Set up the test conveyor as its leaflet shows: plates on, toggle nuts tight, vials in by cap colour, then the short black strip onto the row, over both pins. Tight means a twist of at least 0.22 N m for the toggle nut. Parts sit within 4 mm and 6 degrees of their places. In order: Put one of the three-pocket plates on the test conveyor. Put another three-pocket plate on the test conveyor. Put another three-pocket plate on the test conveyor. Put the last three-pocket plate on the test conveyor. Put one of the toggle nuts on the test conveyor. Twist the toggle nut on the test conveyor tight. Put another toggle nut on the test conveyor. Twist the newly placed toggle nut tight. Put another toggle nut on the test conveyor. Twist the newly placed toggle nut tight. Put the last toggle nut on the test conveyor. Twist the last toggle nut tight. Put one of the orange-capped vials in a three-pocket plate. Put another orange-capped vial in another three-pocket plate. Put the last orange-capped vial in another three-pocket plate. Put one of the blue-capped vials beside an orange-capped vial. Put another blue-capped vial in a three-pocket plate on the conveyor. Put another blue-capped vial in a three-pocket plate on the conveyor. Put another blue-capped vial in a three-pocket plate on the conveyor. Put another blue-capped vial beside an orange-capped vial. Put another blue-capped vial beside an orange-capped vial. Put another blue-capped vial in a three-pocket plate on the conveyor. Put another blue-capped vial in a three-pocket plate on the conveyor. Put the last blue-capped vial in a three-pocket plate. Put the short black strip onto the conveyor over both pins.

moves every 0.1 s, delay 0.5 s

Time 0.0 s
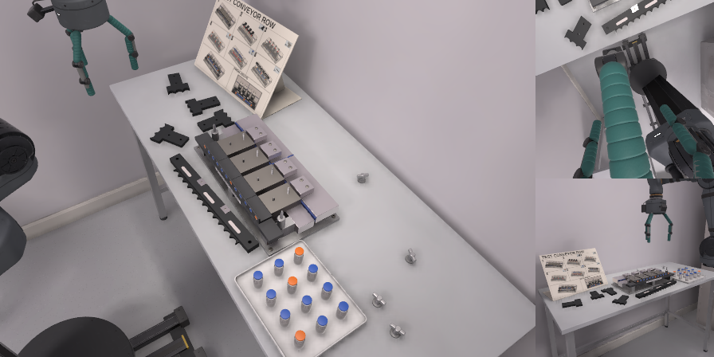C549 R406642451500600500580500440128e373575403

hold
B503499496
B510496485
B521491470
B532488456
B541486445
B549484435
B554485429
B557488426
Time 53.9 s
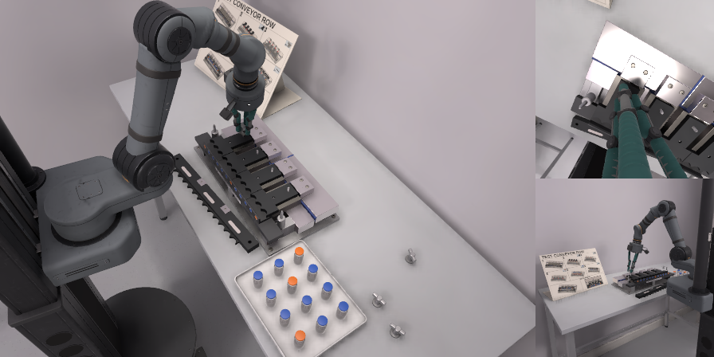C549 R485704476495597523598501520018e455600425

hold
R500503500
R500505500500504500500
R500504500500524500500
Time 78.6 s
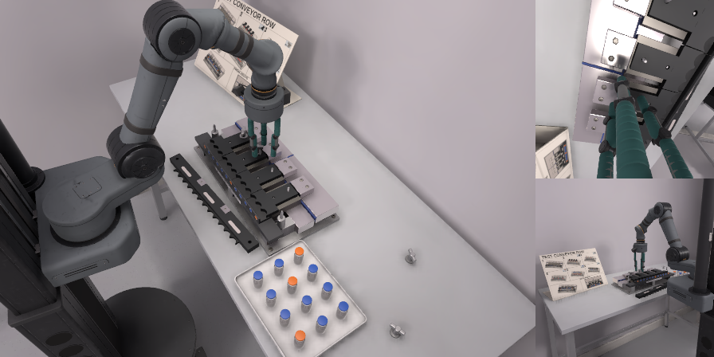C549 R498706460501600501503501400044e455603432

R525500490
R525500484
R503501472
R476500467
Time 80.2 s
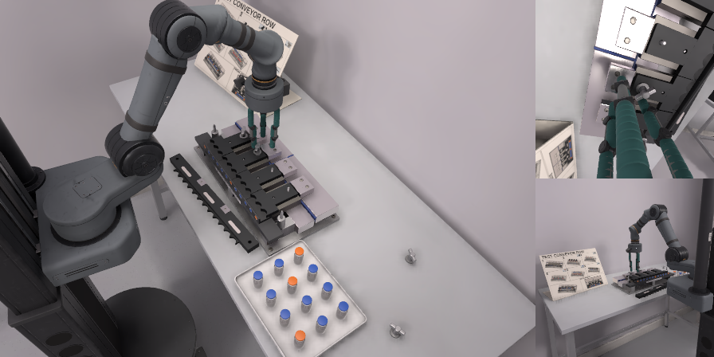C549 R501706466499600499503499400044e460606436

R464498488
R468498516
R483501529
R496502526
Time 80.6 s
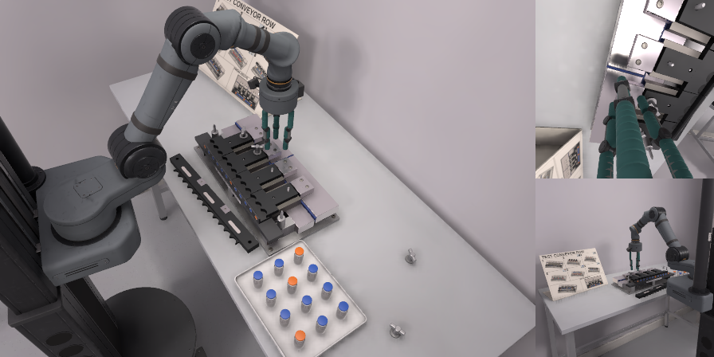C549 R511706461500600500503500400044e464607432

R508501518
R515500512
R519500504
R521500497
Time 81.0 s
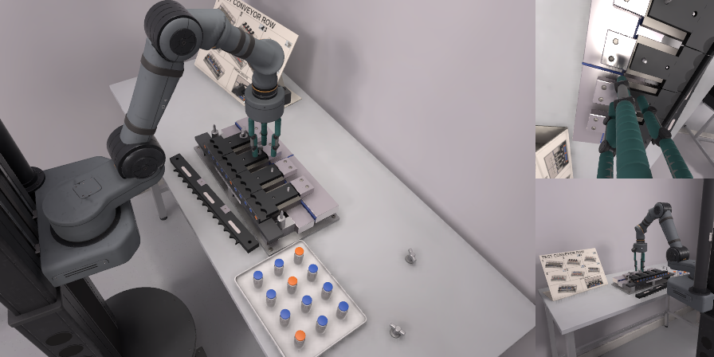C549 R498706460500600500503500400044e456603432

R526500490
R527500484
R503500472
R476500467
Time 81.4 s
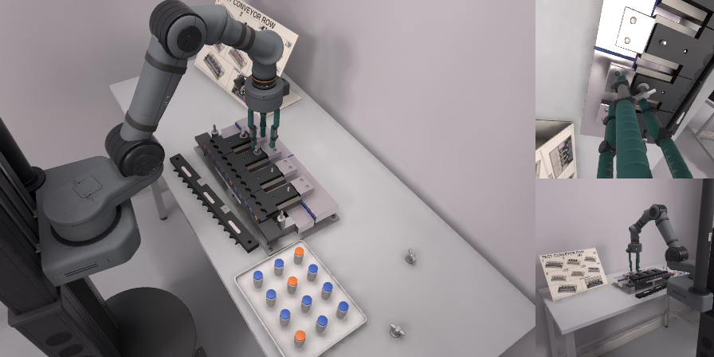C549 R501706466500600499503499400044e460606436

R464498488
R468499516
R483501529
R497501526
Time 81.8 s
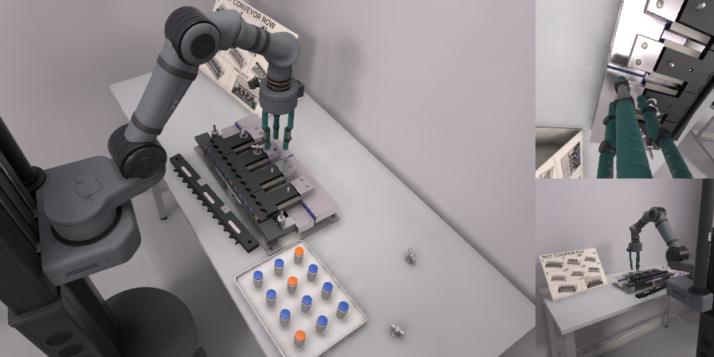C549 R511706461500600500503500400044e465607432

R508500518
R515500512
R519501504
R521501497
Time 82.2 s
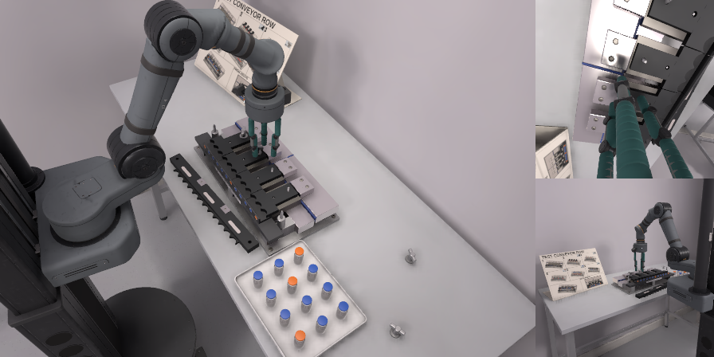C549 R498706460500600500503500400044e456603432

R526500491
R526500484
R504500472
R479500464
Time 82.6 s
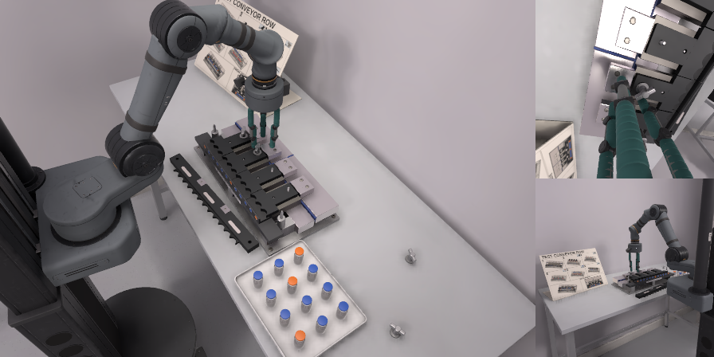C549 R501706466499600499503499400044e460606436

R476498474
hold
hold
hold
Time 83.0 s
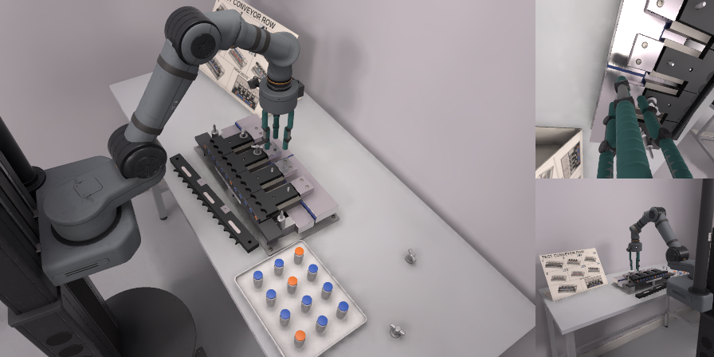C549 R510706461499600500502500400044e465607432

R489501511500506500500
R478501520500511500500e484499515
R478501515499508500500
R485501503499503500460
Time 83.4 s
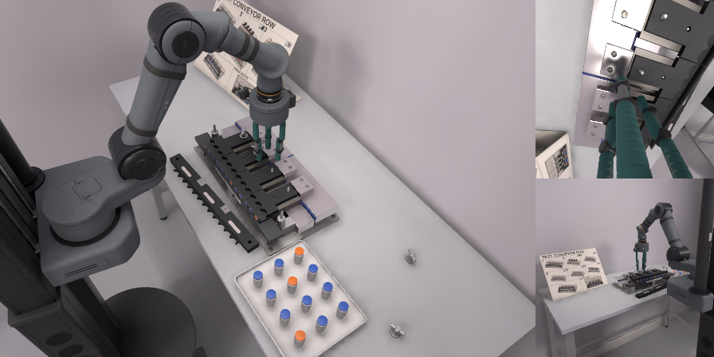C549 R503706453500600500503500400044e459603428

R493500496500501500460
R498500497501500500460
R499500501500499500460
hold
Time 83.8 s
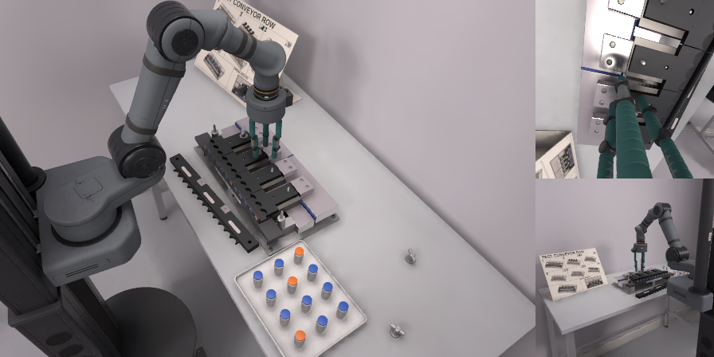C549 R498706458500600500493500400044e455602432

hold
hold
R501500500
hold
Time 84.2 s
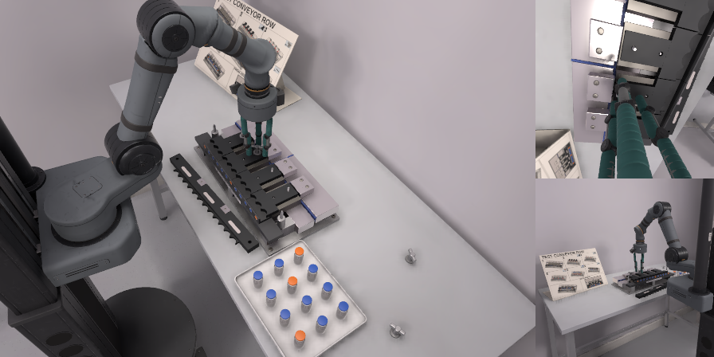C549 R495707457500600500492500400029e453602431

hold
R501500500500504500500
R500500500499522500500
R500500500499541500500
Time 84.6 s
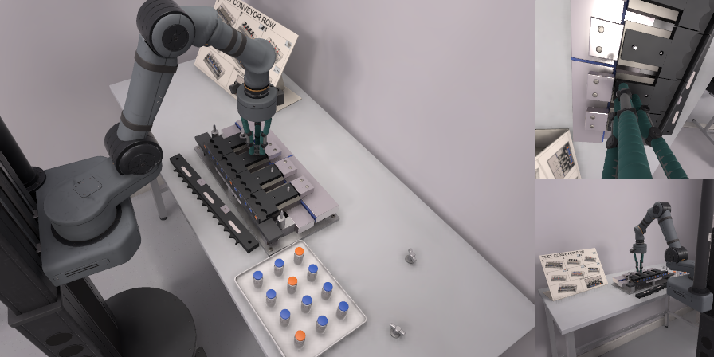C549 R495707457500600500492500400019e453602431

R500500500499551500500
R500500501499551500500
R500500501499552501500
R500500501499552501500
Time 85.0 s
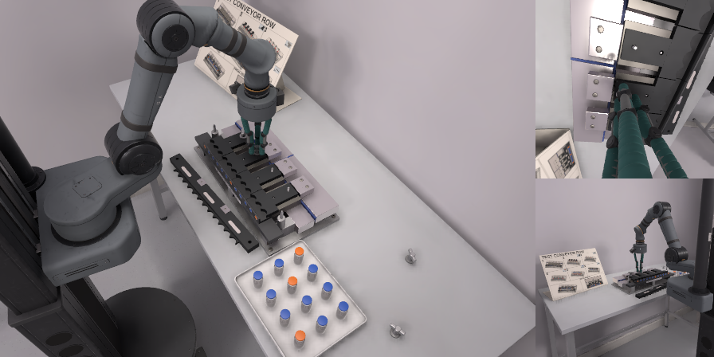C549 R495707457500600501487501401018e453602432

R500500501499552501500
R500500501500551500500
R501500501500552500500
R501500501500551501500
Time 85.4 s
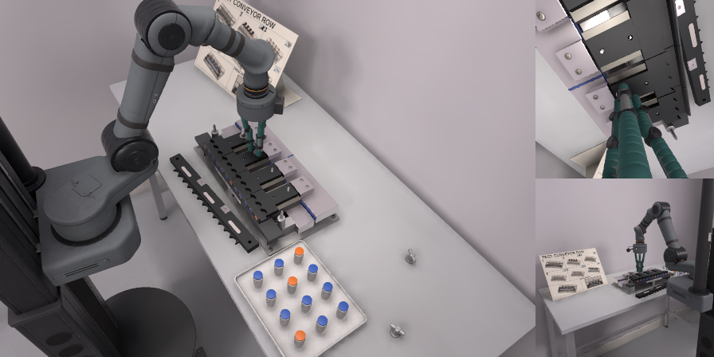C549 R494707458500600500424501435018e451602434

R501500500500543501500
R501500500500531501500
R500500500500518501500
R500500500500508501500
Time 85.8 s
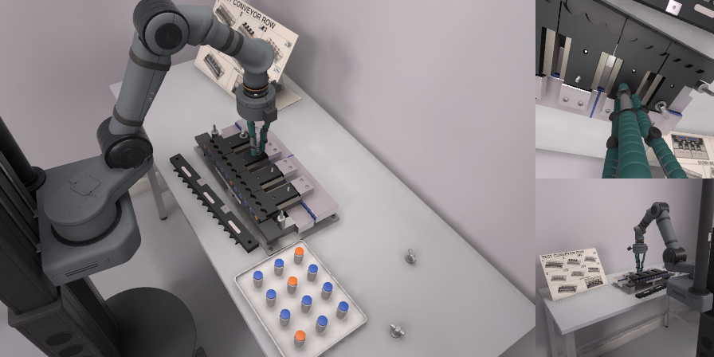C549 R494707458501600500400501507018e449603435

hold
hold
R500500500500502501516
hold
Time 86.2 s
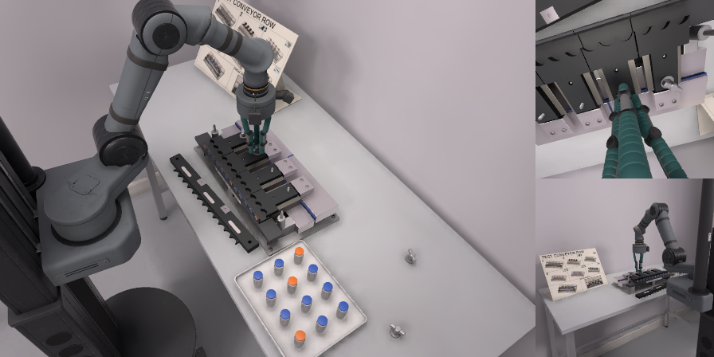C549 R495707459501600500418501558018e449604437

hold
hold
R500500500
hold
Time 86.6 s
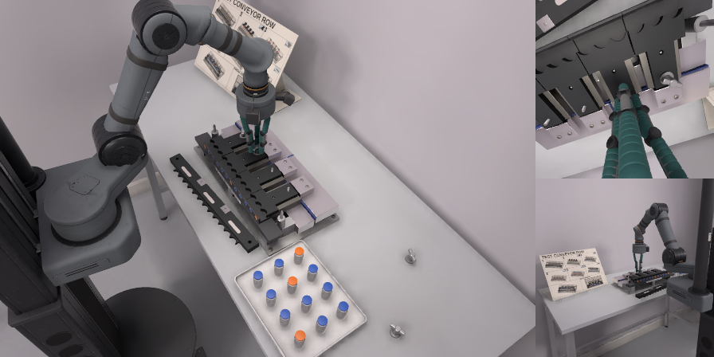C549 R495707459501600500420501560018e449604437

hold
R504485497500499500500
R510473492500498499500
R526476479500496498500
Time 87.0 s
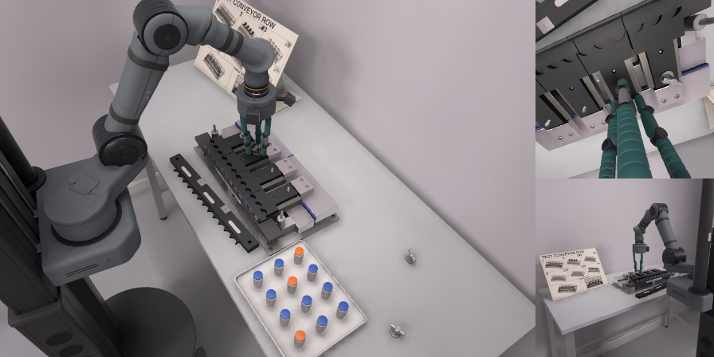C549 R495707459500600500421500561034e449604437

R542486467500494497500
R551496461500491497500
R551501461500490496500
R549503461499489495500
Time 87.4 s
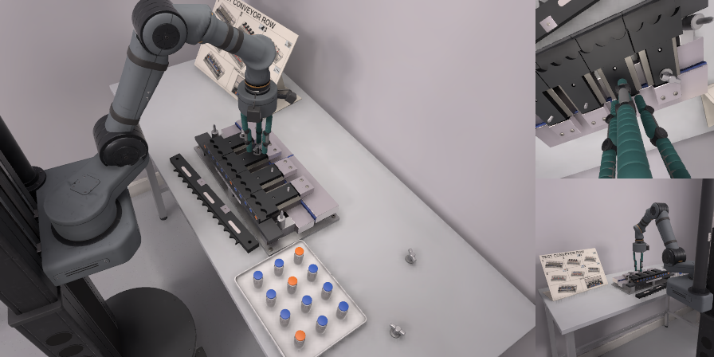C549 R496701457501600500420501560034e448603435

R549504461499488494500
R550506461499487494500
R551507461498486493500
R550508462498486493500
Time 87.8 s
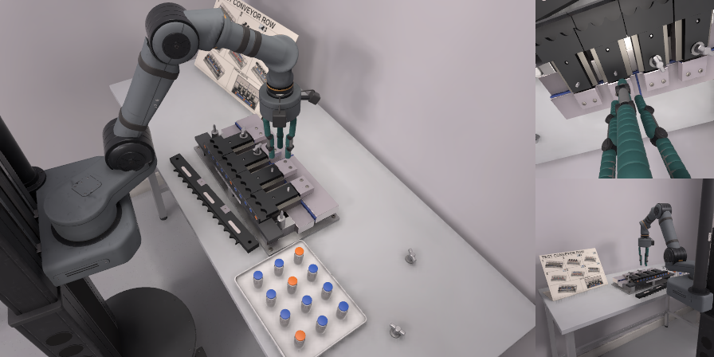C549 R516698442505600500413504550034e459604427

R549509462498486493500
R550511462498486493500
R550512462497487492500
R550513462497487492500
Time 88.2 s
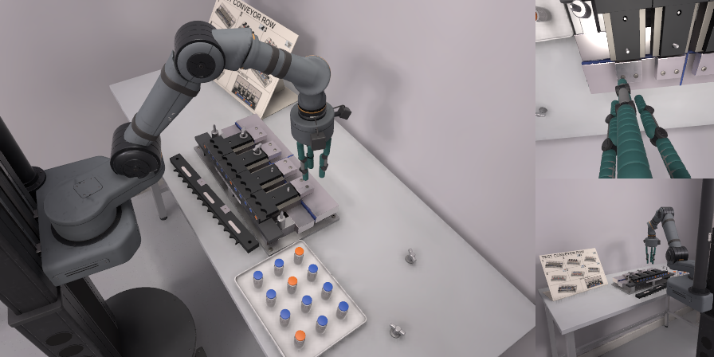C549 R537700425513599500406512532034e473609418

R549513463497488493500
R549515463497489494500
R548518464497490494500
R544520467498491494500
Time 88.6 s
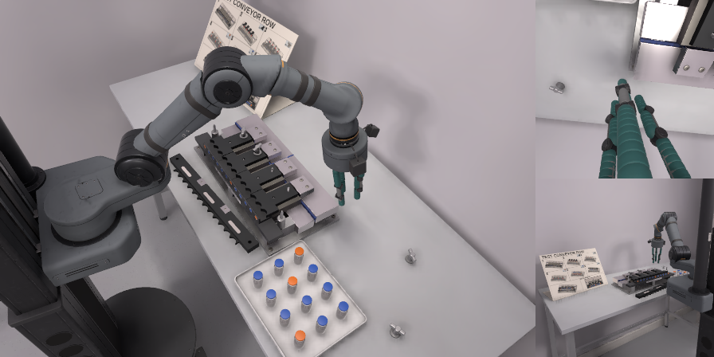C549 R558705409522598499403522512034e486617407

R537521472499493495500
R528522480499495496500
R519521488499496497500
R510513496
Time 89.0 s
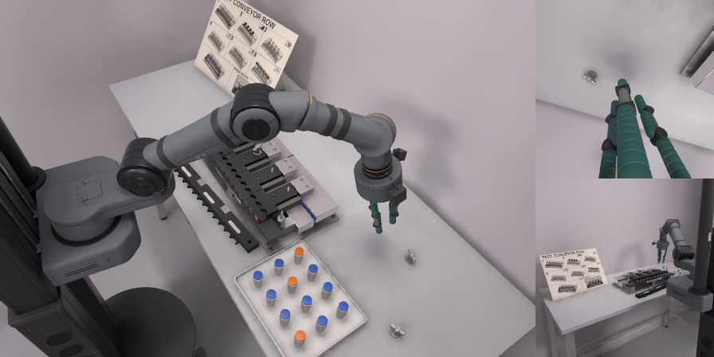C549 R579711393529596499404529494034e500631396

hold
R501499502500500498500
hold
hold
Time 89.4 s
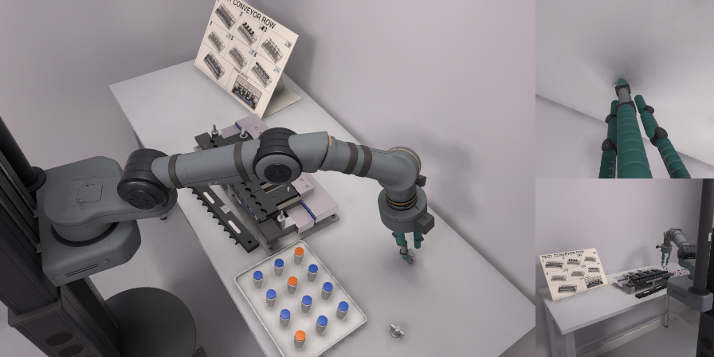C549 R591720383532595499406532486034e508647387

R504509499501502501500
R506517500501503501500
R505518499
R504510501500501500500
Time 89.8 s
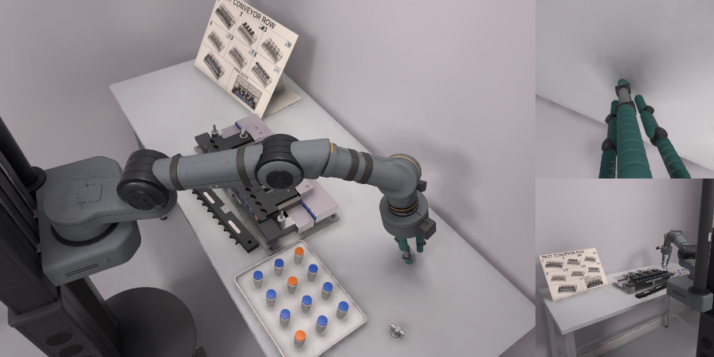C549 R591721383534594500407534485034e508647387

hold
hold
R500500499
R500500500500500500466
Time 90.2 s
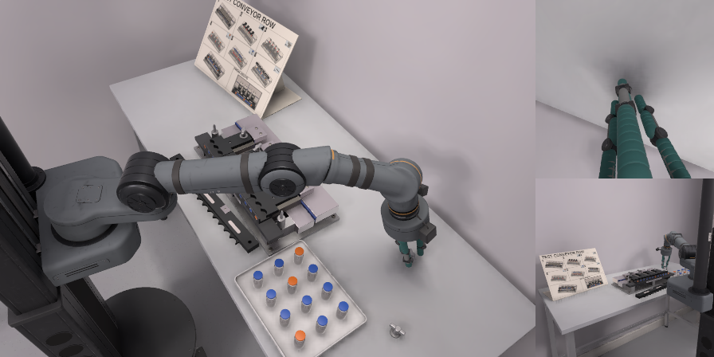C549 R593727383533594499406533488034e510654386

hold
hold
hold
hold
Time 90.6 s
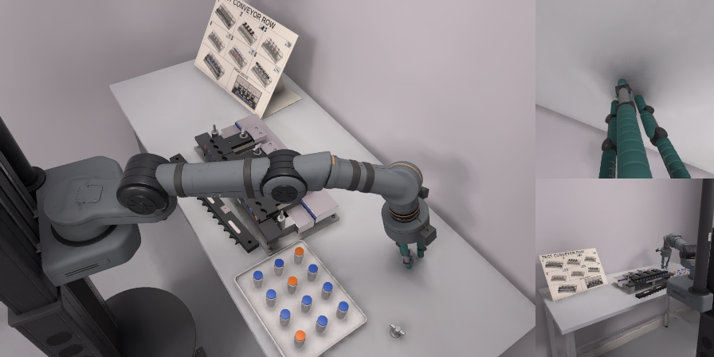C549 R594727383533594499406533488034e510656386

hold
hold
hold
hold
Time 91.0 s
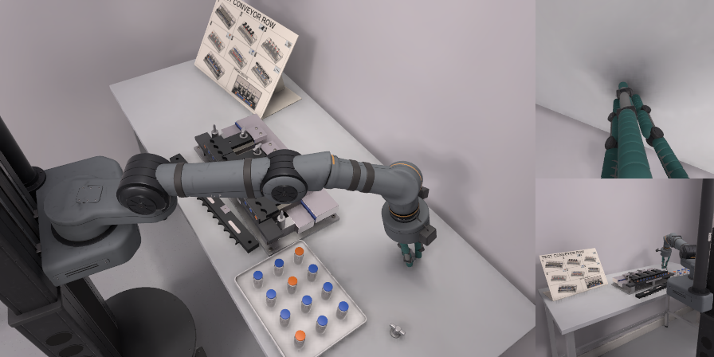C549 R594727383533594499406533488022e510657386

hold
R495487503499496500500
R488472508497490501500
R476465517494482502500e484451517
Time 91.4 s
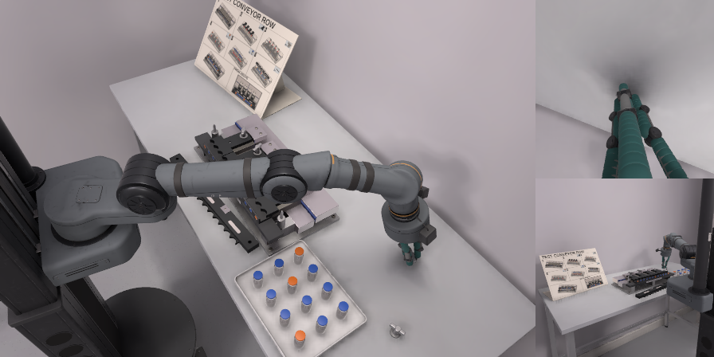C549 R594727383533594499406533488018e510657386

R465469523492475504500e478451522
R461477525491471505500e476455520
R462482525491470505500
R464486522491470505500
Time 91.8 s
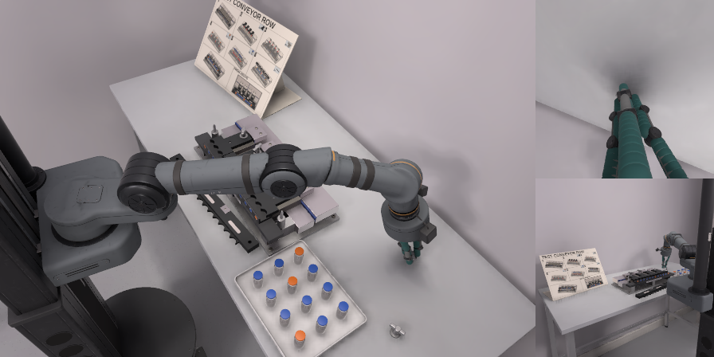C549 R592722384533594500407533482018e508648387

R466488522492469505500
R468490522492469505500
R469491521493469505500
R469492520493469505500
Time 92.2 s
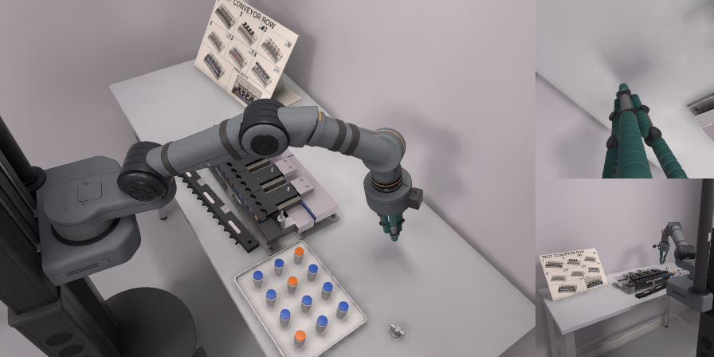C549 R577711395529596500421524443018e498628396

R469493520494469505500
R470493520495469504500
R471493520495468504500
R470494520495468504500
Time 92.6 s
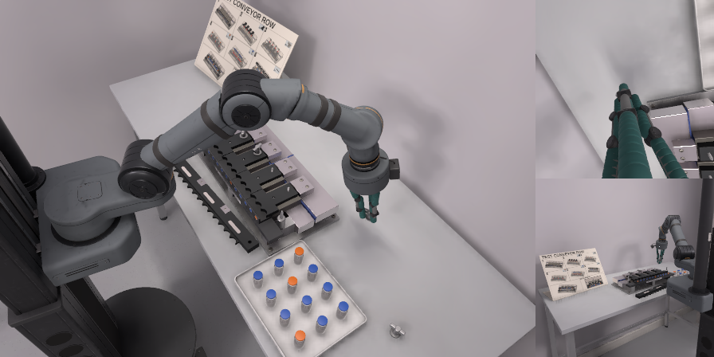C549 R563707403523597501454512412018e490618401

R470495520496469504500
R469495521496469504500
R469495521496469504500
R468495522497469504500
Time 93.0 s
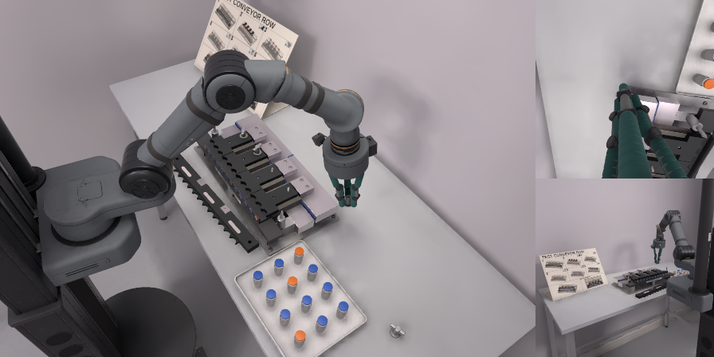C549 R550704412518598502498502400018e482611404

R466496523498469504500
R464496524498469504500
R462497525498469504500
R461499526499471503500
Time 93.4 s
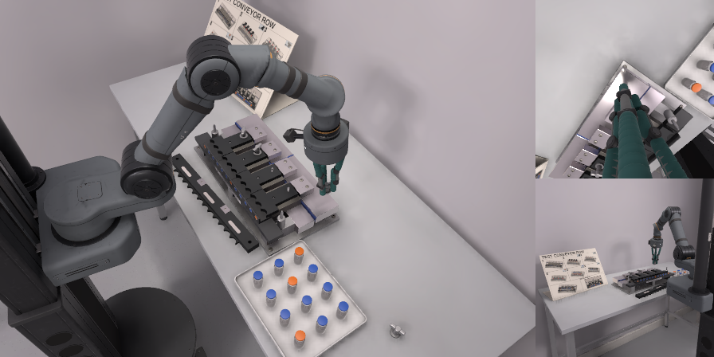C549 R537701420512599502543497410018e475606407

R462501525500474503500
R468504520500480503500
R476507515500486502500
R487505509500493501500
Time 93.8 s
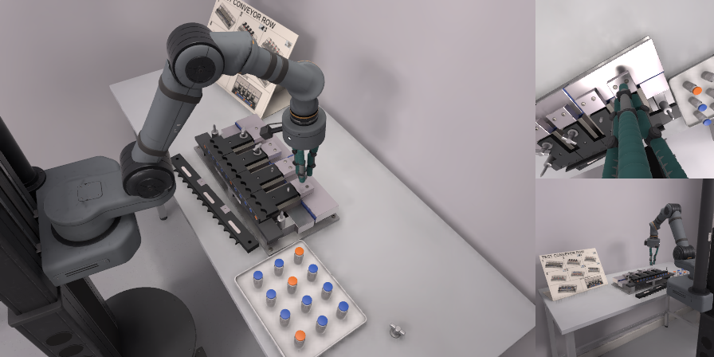C549 R521700431506600503579497439018e467602410

R496501503500498501500
hold
hold
R499503499500501500500
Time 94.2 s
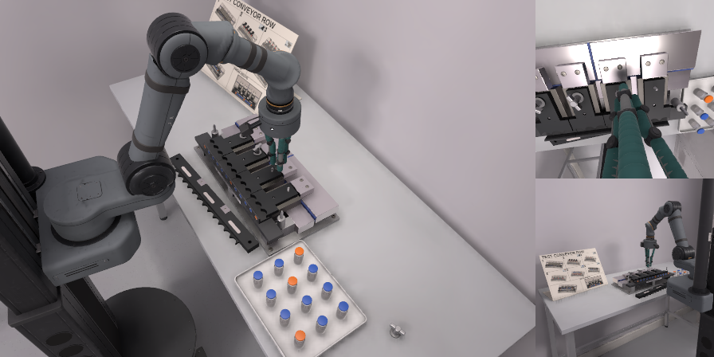C549 R508702440502600504594499467018e461600413

R497505498
R498506499500501500500
R501505500
R501505500
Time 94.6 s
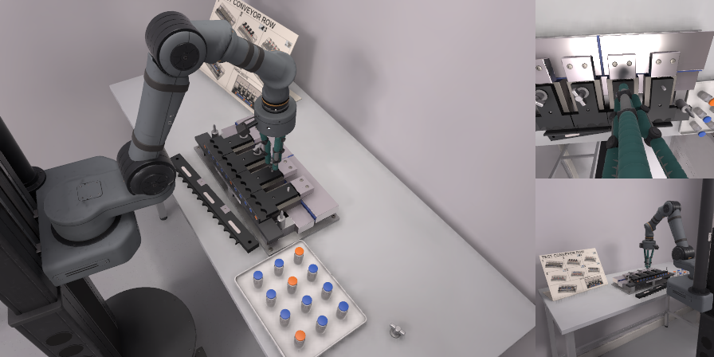C549 R507702440501600504595500468018e461600413

R500503500
hold
hold
R500503499
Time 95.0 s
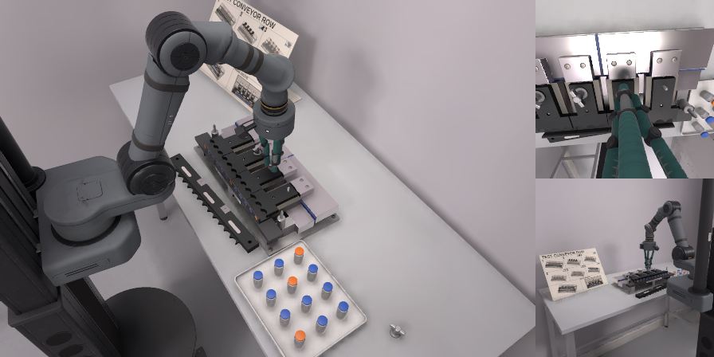C549 R506704440501600504594500467018e461600414

R500506499500504500500
R500505499500523500500
R499501499499543500500
R499500500498552499500
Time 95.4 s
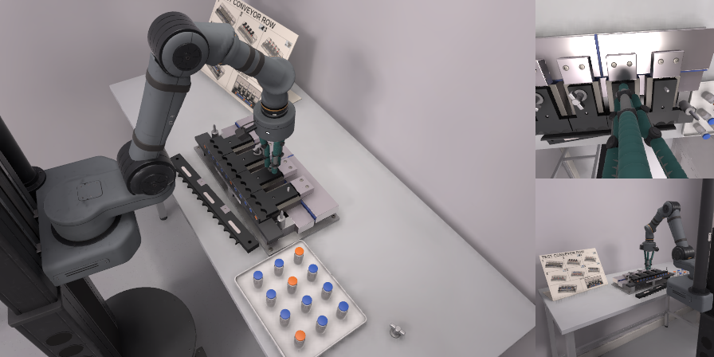C549 R506705440501600504594500467018e461600414

R499500500498554499500
R499500500499555500500
R499501501499551500526
R500501501499532500500
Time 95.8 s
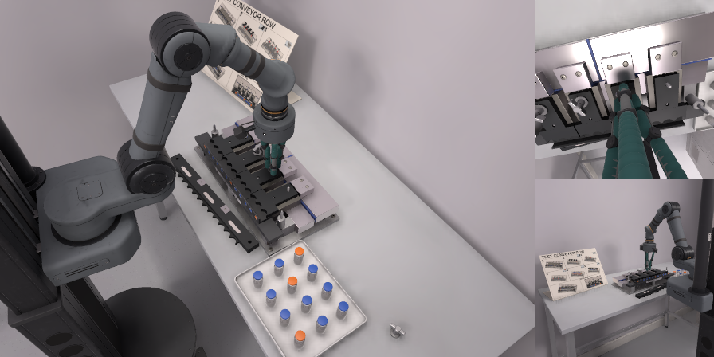C549 R506707440502600504579501438018e461600415

hold
R500500500
hold
R499500500500500500500
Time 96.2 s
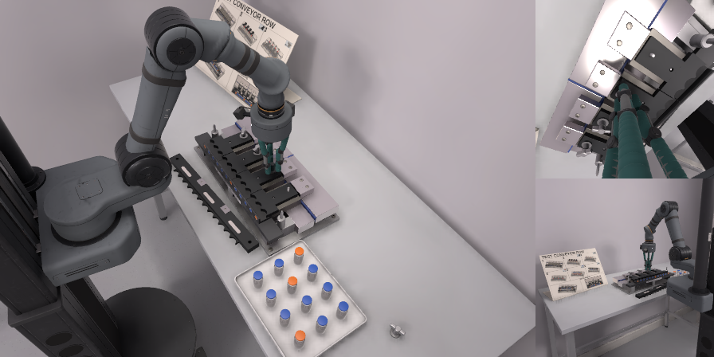C549 R505707440504600501512500401018e458600419

R500500501
R505499504500499502500
R509498509500499504500
R508499515500499503500
